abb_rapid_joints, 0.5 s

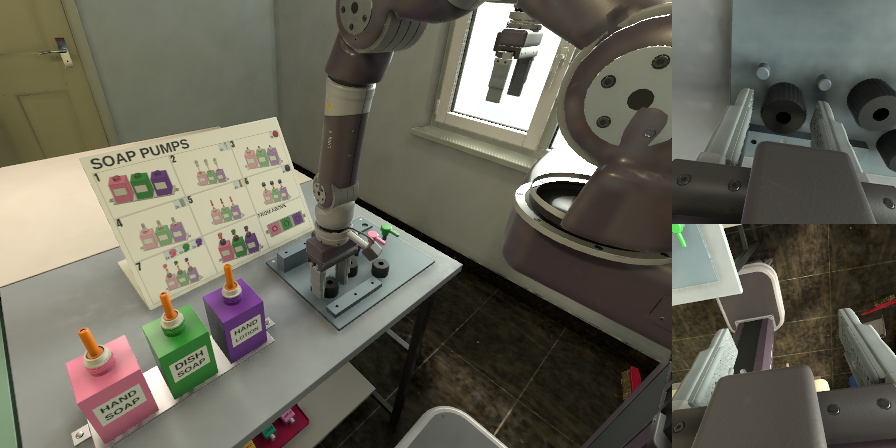R joints 17 4 17 119 0 40 -16, 349 -275 362, 0 0 -100, 0 -100 0, 94. L joints -3 53 45 74 -3 7 6, 408 174 23, 0 1 -100, -1 -100 -1, 54. Torso joints 860. Base. Camera 35 536 519, 59 -59 -55, -68 -73 5
T_ROB_R: MoveAbsJ [16.6,3.5,17.0,119.2,-0.4,40.1,-16.3], vmax, fine, tool0;
T_ROB_R: g_MoveTo 94.0;
T_ROB_L: MoveAbsJ [-2.7,53.4,45.2,74.5,-3.3,6.7,5.5], vmax, fine, tool0;
T_ROB_L: g_MoveTo 53.7;
Set_torso [859.7];
Set_base [0.0,0.0,0.0];

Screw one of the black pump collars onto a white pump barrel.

T_ROB_L: MoveAbsJ [-2.5,54.2,44.6,74.6,0.7,6.4,1.3], vmax, fine, tool0;
T_ROB_L: g_MoveTo 34.7;
Set_base [-0.2,0.0,0.0];
